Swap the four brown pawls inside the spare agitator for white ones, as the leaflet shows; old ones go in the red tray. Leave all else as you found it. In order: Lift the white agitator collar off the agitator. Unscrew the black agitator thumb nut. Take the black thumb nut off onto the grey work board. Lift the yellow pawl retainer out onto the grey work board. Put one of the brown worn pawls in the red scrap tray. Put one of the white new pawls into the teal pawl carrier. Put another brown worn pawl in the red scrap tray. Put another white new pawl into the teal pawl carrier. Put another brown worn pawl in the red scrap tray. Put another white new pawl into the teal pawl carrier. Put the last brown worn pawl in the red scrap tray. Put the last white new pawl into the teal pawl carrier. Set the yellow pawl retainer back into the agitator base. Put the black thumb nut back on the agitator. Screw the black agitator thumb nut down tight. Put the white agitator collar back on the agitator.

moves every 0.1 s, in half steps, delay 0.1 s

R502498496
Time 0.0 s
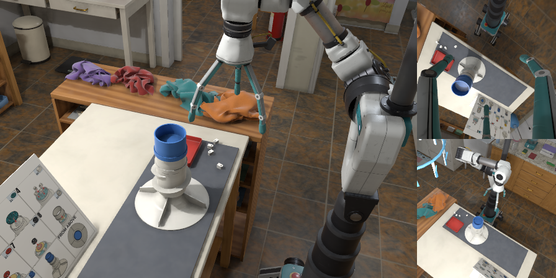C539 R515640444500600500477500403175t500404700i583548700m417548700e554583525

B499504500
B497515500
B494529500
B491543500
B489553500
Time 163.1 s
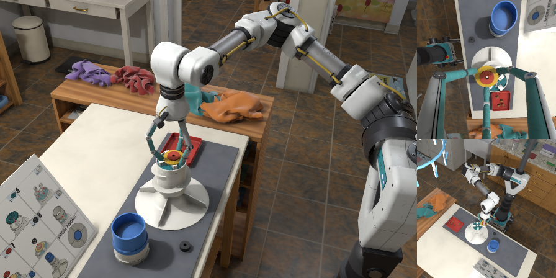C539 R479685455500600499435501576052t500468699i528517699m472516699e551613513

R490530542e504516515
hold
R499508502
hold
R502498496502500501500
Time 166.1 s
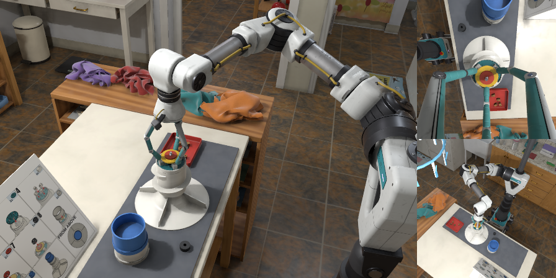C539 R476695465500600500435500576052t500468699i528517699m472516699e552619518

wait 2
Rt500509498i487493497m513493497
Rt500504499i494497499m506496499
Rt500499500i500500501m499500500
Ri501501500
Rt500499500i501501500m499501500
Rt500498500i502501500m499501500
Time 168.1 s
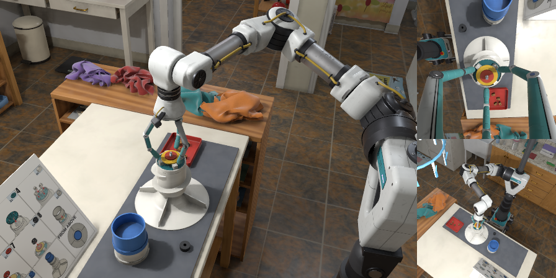C539 R476693465500600500435500576064t500462699i533519700m467519699e552618517

R515460447500436500500
R518478436500400500500e482502481
R519490434500378500500e480510482
R520496432500370500500e478514481
R520500432500366500500e477522483
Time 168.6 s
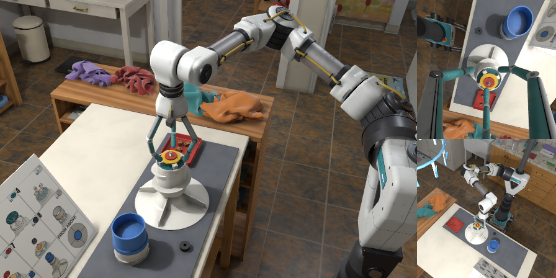C539 R479686455500600500408500539064t500462699i533519700m467519699e550616514

R519506434501366498500e472526479
R518512436501366498500e475528482
R517520438500366500500e476532485
R517530442500364500500e474538484
R517538448500364500500e475544487
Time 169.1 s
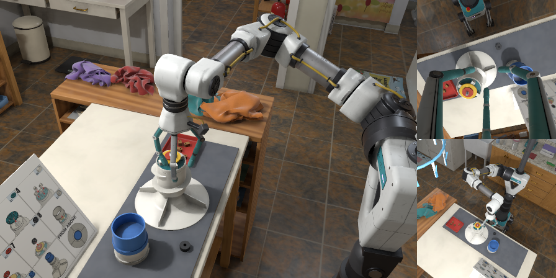C539 R482688442500600500416500446064t500462699i533519700m467519699e545620509

R515544452500364500500e477544487
R513550457500366500500e477548487
R511554461500366500500e482548492
R511556466500366500500e484548493
R509556465500364500500e484546491
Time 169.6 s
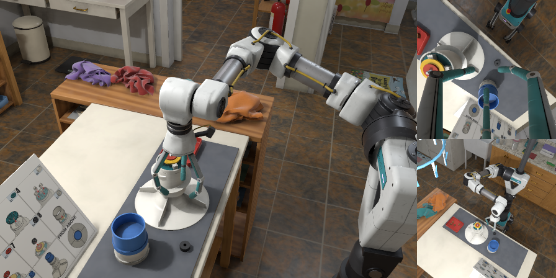C539 R485697433500600500497500400064t500462699i533519700m467519699e540629506

R510556467500364500500
R510556467500364500500
R510556467500364500500
R510558467499364502500e488542488
R510558469499366502500
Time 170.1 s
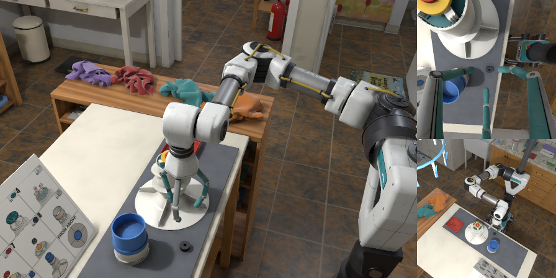C539 R487709426500600500581500442064t500462699i533519700m467519699e536639504

R508560473499366502500
R508564477500374500500
R506570481502384501500e493540490
R505570485502414501500
R504568491499450502500
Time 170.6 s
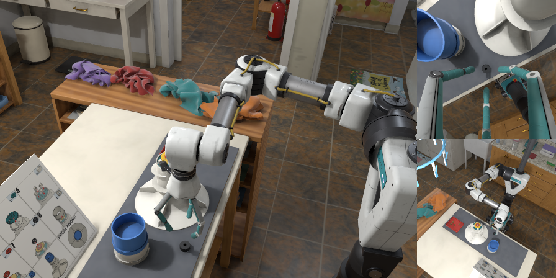C539 R488723421500600500595500530064t500462699i533519700m467519699e534647501

R504552495
R503530499
hold
hold
hold
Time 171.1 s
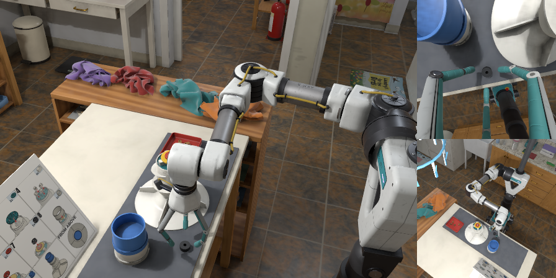C539 R488733420500600499586500550064t500462699i533519700m467519699e534653500

R501514498t500503500i497498500m503499500
R503528499t500508500i492495500m508496500
R503538499t500501500i498499500m502499500
R503538497t500506499i492496498m508495498
R501532498502500501500t500504500i496498500m503498500
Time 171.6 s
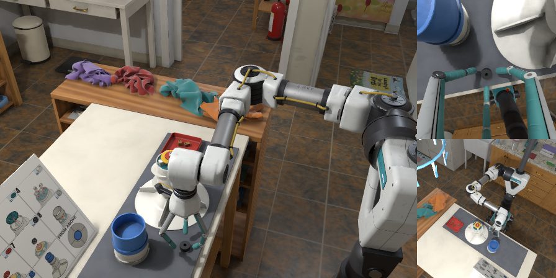C539 R489737421500600499587500550054t500466699i528516700m472516699e534655500

R503524497m503498501
Rt500499501i501500501m499500501
R501504498t500504499i494496498m506496498
Rt500502500i499499500m501500500
Rt500502500i497498500m503499500
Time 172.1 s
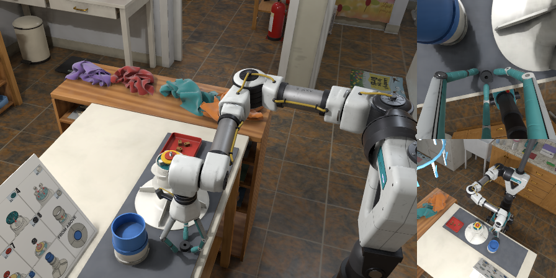C539 R489741421500600500587500550038t500472699i521512698m479512698e534658500

Rt500500501i503502501m498502501
hold
Rt500504500i496498500m504497500
Rt500510500i490494500m510494500
Rt500512500i490494500
Rt500504499i496498499m504497499
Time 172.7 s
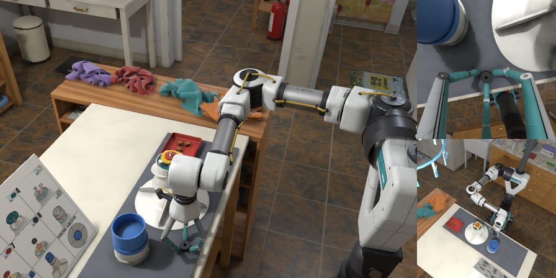C539 R488741421500600500587500550029t500478699i518510699m483510699e534658500

Rt500508496i489494495m511493495
Rt500514494i481489491m519489491
R502494496t500515495m519489492
R502486496
R502472496t500514496
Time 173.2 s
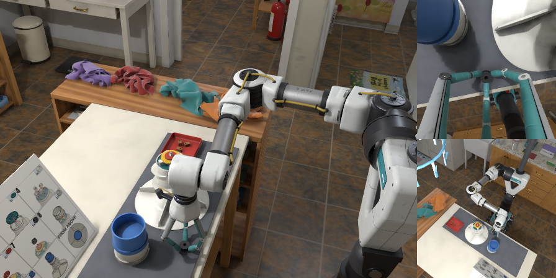C539 R489741421500600500587500550024t500481698i515509699m485509699e534658500

R503456499
R502432501500498500500
R501406503500496500500e501446507
R499384508e503434508
R496372518501496498500e508432512
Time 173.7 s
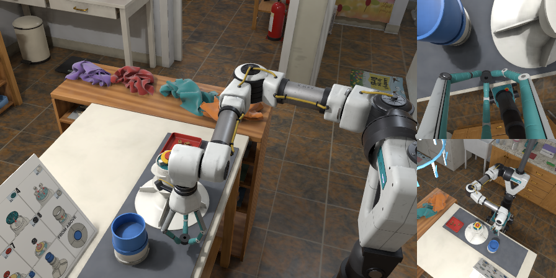C539 R488731421499600500586501551024t500481698i515509699m485509699e534652501

R493366530501494498500e514430517
R489368539e519432522
R488370547500494500500m519490493
R488372552500494500500
R485380563501494498500
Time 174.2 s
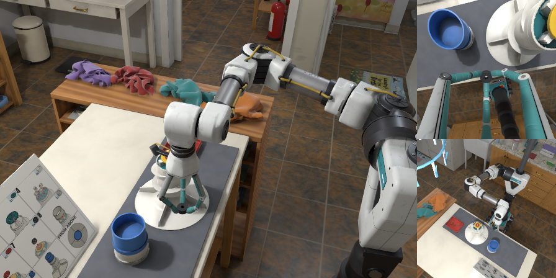C539 R487705428500600500584500554024t500481698i515509699m485509699e537638504

R481394577501494498500
R474420596e535470540
R471448612500494500500e536486547
R467474621e537498550
R469492622502496501500
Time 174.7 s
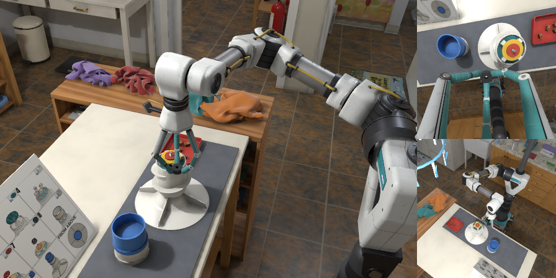C539 R482685445500600499582500557024t500481698i516509699m485509699e543630511

R473510604
R481524571
R490528537
R496518514
hold
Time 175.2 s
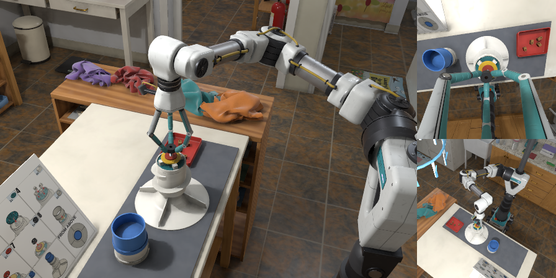C539 R476687465500600500581500559024t500481698i516509699m485509699e548633519

hold
hold
hold
R503502499
R503506497
R503510497
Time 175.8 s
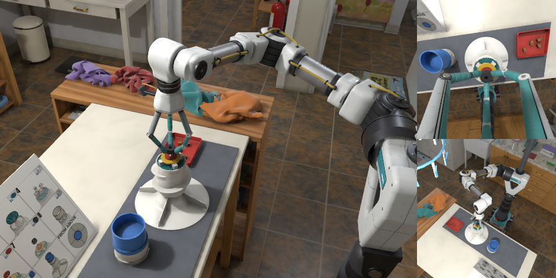C539 R476688465500600500581500559024t500481698i516509699m485509699e548633519

R502510496
R501510498t500513496m520490492
R501510498
R503510499
R503508497
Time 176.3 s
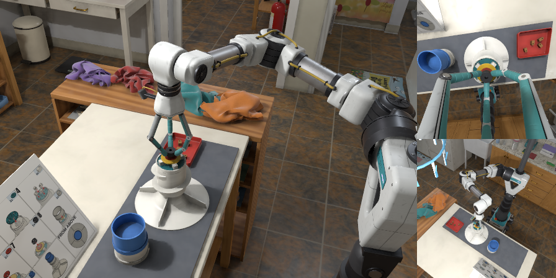C539 R476691465500600500581500559024t500481698i516509699m485509699e549635520

hold
R501498498
hold
hold
hold
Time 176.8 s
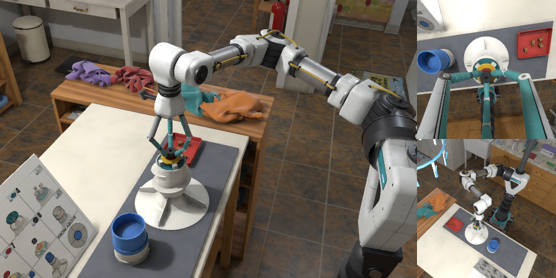C539 R476691465500600500581500559024t500481698i516509698m485509698e549635520

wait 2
R502498496500528500500i481491493m518490493
R502498496500560500500
R502498496500598500500
R502498496500624500500
R502498496500640500500
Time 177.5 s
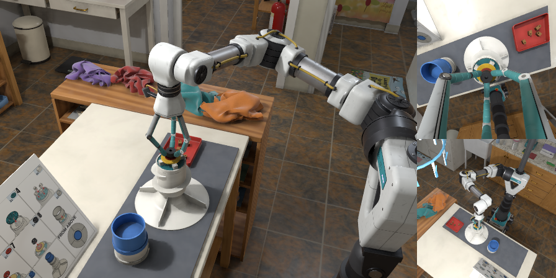C539 R476691465500600500594500534024t500481698i516509698m485509698e549635520

R502498496500648500500e506478501
R501498498500650500500
R501498498500652500500
R503498499500652500500i480491493m518489493e504482500
R501498498500650500500
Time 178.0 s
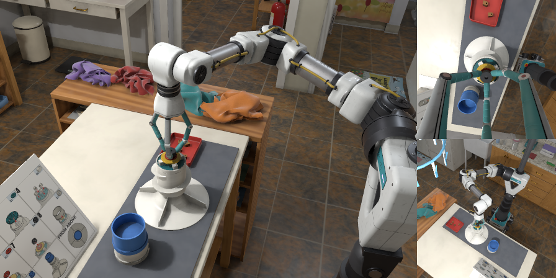C539 R476691465500600500577500437024t500481698i516509698m485509698e549632520

R502498496500650500500
R502498496500650500500e506484501
R501498498500650500500
R503498499500652500500
R503498499500652500500e504484500
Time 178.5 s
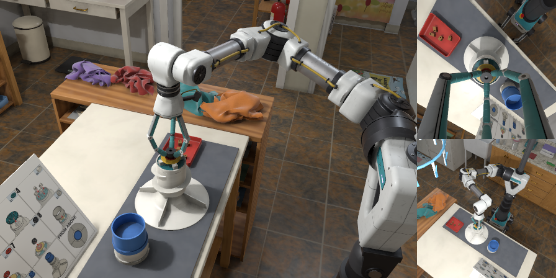C539 R476691465500600500481500402024t500481698i516509698m485509699e550628519

R503498499500652500500
R503498497500650500500e504474495
R503498497500650500500
R503498497500650500500i480491493m518488492
R503498497500650500500e504478495
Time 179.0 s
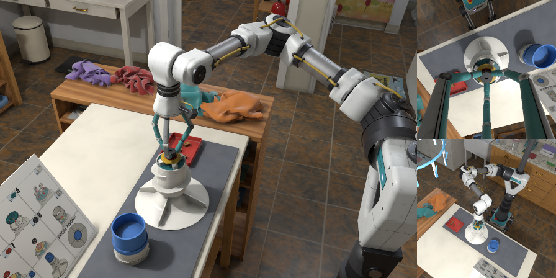C539 R476691465500600500404500471024t500482698i516509698m485510699e551623519

R503498497500650500500
R503498497500650500500
R503498497500652500500e505476494
R503498497500652500500
R502498496500652500500
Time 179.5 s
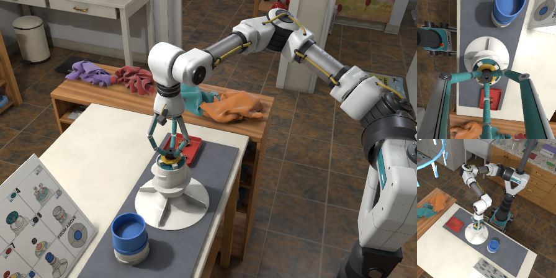C539 R476691465500600500429500571024t500482698i516510699m485509698e552619518

R503498497500648500500e506474492
R503498497500630500500
R503498497502608501500
R502498496500570500500
R501498498500536500500
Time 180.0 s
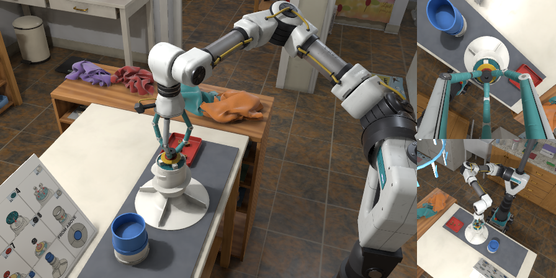C539 R476691465500600500520500598024t500481698i516509699m485509698e553613516

hold
hold
hold
hold
R503498497502492501500t500506498i490495497m510494497
R503498497500478500500t500501500i500500501m501500500
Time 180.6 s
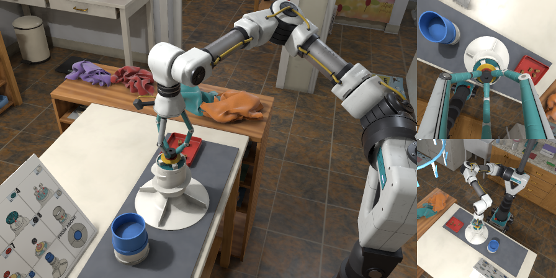C539 R476691465500600500536500593024t500481698i516509698m485509698e553612516

R503498497500454500500t500499500i501501500m499501500
R502498496500428500500t500499500i501501500m499501500e497518507
R501498498500398500500t500498500i501500500m499501500
R501498498500376500500i501500500m499501500e496524509
R501498498500362500500
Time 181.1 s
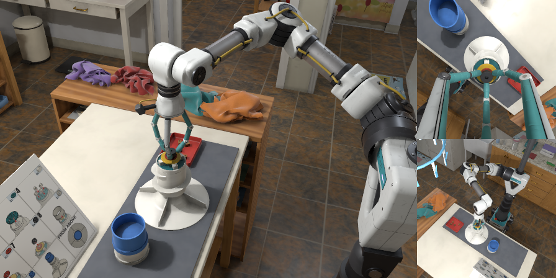C539 R476691465500600500499500600029t500479699i518512699m483510699e553615516

R502498496500356500500i501500500m499501500
R502498496500354500500t500499500i502500500m498501500e494528508
R502498496500352500500m498501500
R502498496500352500500t500499500i502501500m498501500
R503498497500354500500e495526506
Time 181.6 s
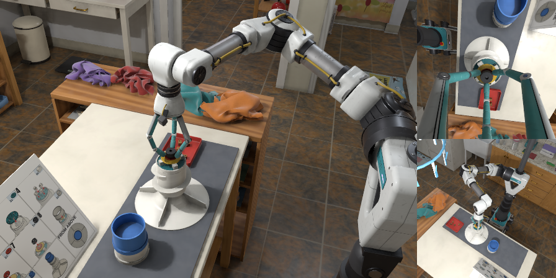C539 R476691465500600500415500552033t500477699i520511699m481512699e552620518

R501498498500354500500t500499500
R501498498502354501500t500499500e496522505
R502498496502354501500t500499500
R502498496500354500500t500500501e495518502
R502498496500354500500
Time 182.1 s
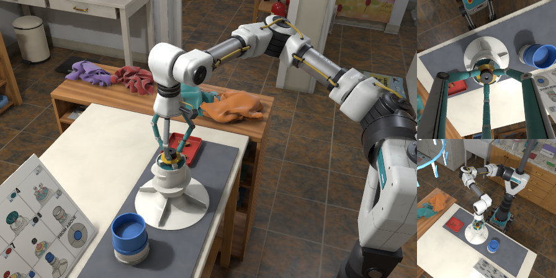C539 R476691465500600500413500451036t500476699i521512699m479512699e551625519

R501496498500352500500
R502496496500352500500e497520503
R503498499502354501500
R501498498502354501500
R502498496502354501500e498520504
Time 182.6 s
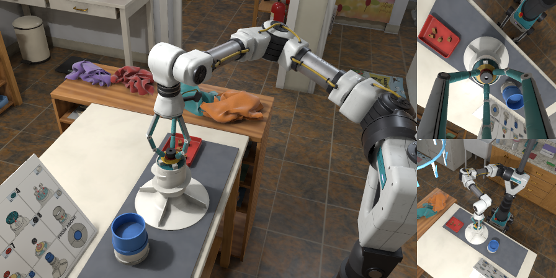C539 R476691465500600499499499400036t500476700i521512699m479512699e550629520

R502498496500354500500
R502496496500354500500e497512501
R502498496500352500500
R502498496502352501500
R503498497502354501500e497514501
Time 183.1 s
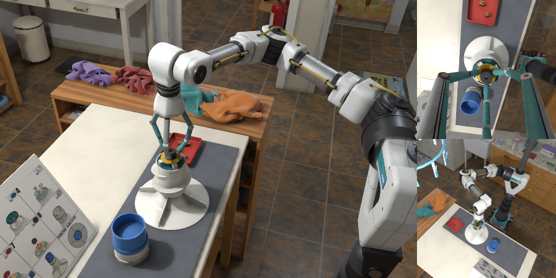C539 R476691465500600499586500450036t500476700i521512699m479512699e549632520

R503498497502356501500
R503498499500372500500
R501496498500394500500
R501498498500432500500
hold
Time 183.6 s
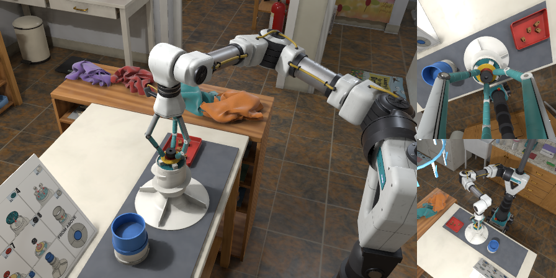C539 R476691465500600500591500543036t500476700i521512699m479512699e549635520

hold
hold
hold
hold
R502496496500510500500t500506500i496497500m504498501
R502496496500522500500i491495500m509495501
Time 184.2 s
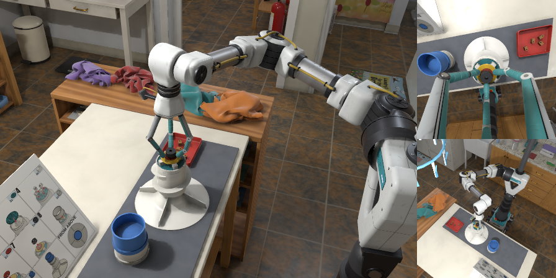C539 R476691465500600500583500556036t500476700i521512699m479512699e548636520

R502496496500546500500t500506500i496498500m504497500e500492500
R503498497500572500500t500502499
R503498499500602500500t500508497i491496496m509494496
R503498499500624500500t500514495i482491493m517489493e505488502
R501498498500638500500t500518494i478489492m521487492
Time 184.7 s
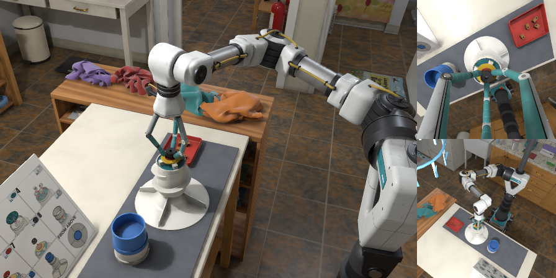C539 R476691465500600500598500522026t500481700i518509699m484510700e549635520

R503496497500644500500
R503496497500648500500e503482499
R503496497500648500500
R503496497500648500500
R503498497500646500500e503486499
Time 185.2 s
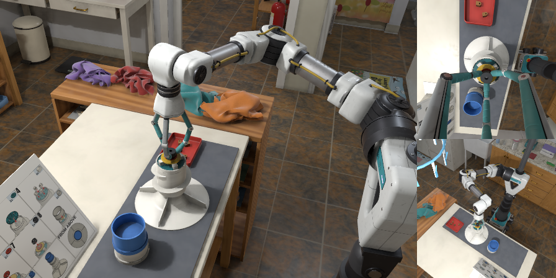C539 R476692465500600500570500428024t500482699i516509699m484510699e549631520

R502496496500646500500
R502496496500646500500
R502496496500648500500e502482496
R502496496500648500500
R502496496500648500500e505480498
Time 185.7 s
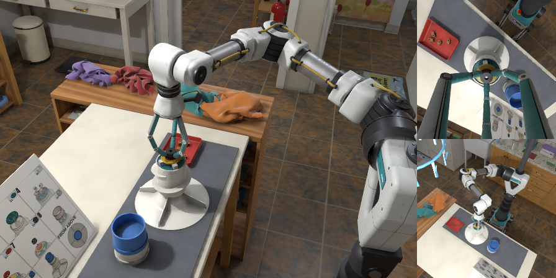C539 R476692465500600500472500404024t500482699i516509699m484510699e550628520

R502498496500646500500
R502496496500646500500e505482498
R502496496500646500500
R502496496500648500500e506476496
R502496496500648500500
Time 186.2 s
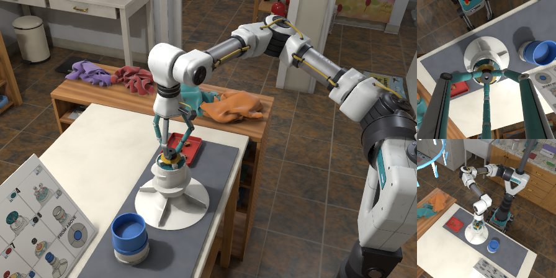C539 R476692465500600500403500477024t500482699i516509699m484510699e551624519

R502496496500648500500t500516495i480488492m521487491
R502496496500646500500e506478496
R502496496500646500500
R503496497500646500500e507474494
R502496496502646501500
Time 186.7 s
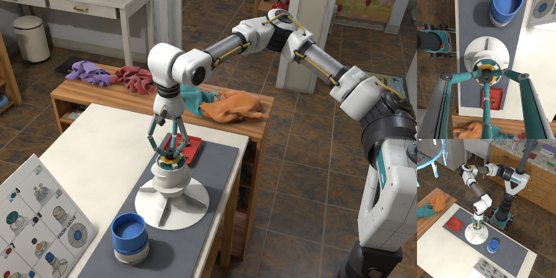C539 R476692465500600500432501573024t500482699i516509699m485510699e552619518

R503496497502644501500
R501496498502628501500e509478495
R501496498499606502500
R503496499499568502500
R503496499500536500500
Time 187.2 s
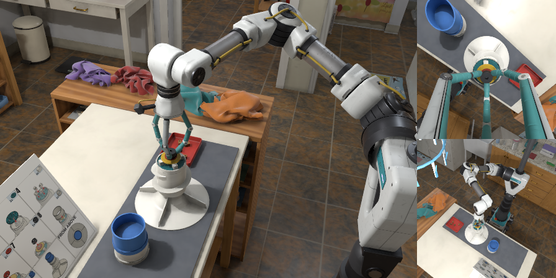C539 R476692465500600500521500598024t500482699i516509699m485510699e553614516

hold
R502496496
hold
Ri479489492m520486492
R501496498500494500500t500508498i489494497m510493497
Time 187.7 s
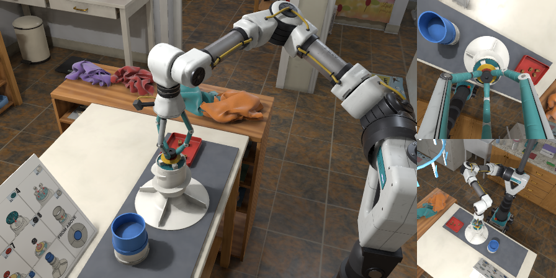C539 R476692465500600500536500593024t500482699i516509699m485510699e553613516

R501496498500486500500t500499500i500499500m501500500
R503496497500466500500i501500500m500501500
R503498497500442500500t500499500i502500500m499501500e499512506
R503498497500412500500t500499500i502501500
R501498498500386500500t500497500i502501500m498501500
